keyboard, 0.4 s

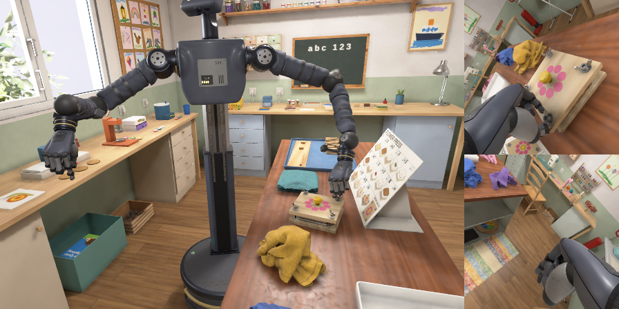R -502 334 805, -1 100 0, 6 0 -100, 0, tips 21 44 80, 17 48 125, 6 43 74, -10 40 66, -22 39 60. L 391 554 1015, 14 98 -13, 70 0 72, 9, tips 14 -30 124, 15 -63 124, 6 -44 74, -10 -40 66, -21 -39 60. Base. Camera 629, -2 34 94, 100 5 0

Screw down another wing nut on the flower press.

L> d1 r1 i1 q12 thumb 1 0 0 index 0 -1 1
